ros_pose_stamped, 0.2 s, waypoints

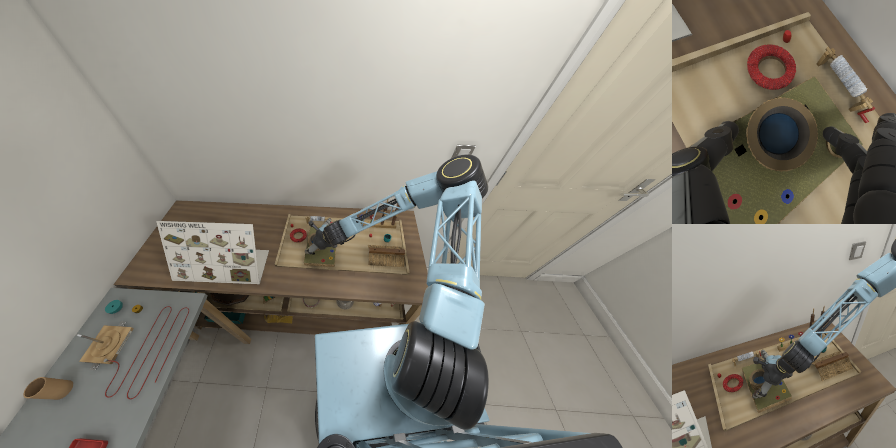R 695 218 66, 49 30 -82, 69 -71 15, 116, tips 0 -74 175, 30 121 160, 0 65 178, -30 121 160. Camera 17 195 996, 64 -7 -76, -10 -99 0
pose: {position: {x: 0.6951, y: 0.2181, z: 0.0662}, orientation: {x: -0.876, y: -0.379, z: -0.296, w: 0.042}}
gripper: {position: 0.1158}
thumb: {thumb_x: 0.0000, thumb_y: -0.0743, thumb_z: 0.1754}
index: {index_x: 0.0303, index_y: 0.1209, index_z: 0.1605}
middle: {middle_x: 0.0000, middle_y: 0.0648, middle_z: 0.1780}
ring: {ring_x: -0.0303, ring_y: 0.1209, ring_z: 0.1605}

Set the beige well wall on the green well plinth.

pose: {position: {x: 0.6961, y: 0.2281, z: 0.0862}, orientation: {x: -0.874, y: -0.383, z: -0.296, w: 0.040}}
gripper: {position: 0.1140}
thumb: {thumb_x: 0.0000, thumb_y: -0.0706, thumb_z: 0.1759}
index: {index_x: 0.0303, index_y: 0.1261, index_z: 0.1562}
middle: {middle_x: 0.0000, middle_y: 0.0653, middle_z: 0.1780}
ring: {ring_x: -0.0303, ring_y: 0.1242, ring_z: 0.1571}
